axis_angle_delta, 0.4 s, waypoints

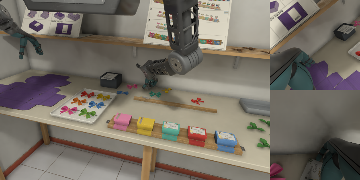R 543 -68 12, 12 32 -94, 93 -38 -1, 32, tips 16 14 114, 16 78 115, 6 44 65, -10 41 58. L 145 475 248, 1 -1 -100, -100 2 -1, 96, tips 15 12 123, 21 -106 124, 4 -106 125, -13 -107 122. Base. Camera -491 -363 476, 85 32 -41, 37 -93 5

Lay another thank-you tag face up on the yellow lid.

right position: -3.7 -1.5 2.0; rotation: 0.00 -0.02 -1.00 5.6; gripper: 1.8; thumb: 0.0 0.6 0.0; index: 0.1 -0.6 -0.2; middle: 0.0 0.1 -0.2; ring: 0.0 0.1 -0.1
left position: 0.0 0.0 -0.1; rotation: -0.10 0.99 0.00 0.2
base: -0.1 0.0 0.0
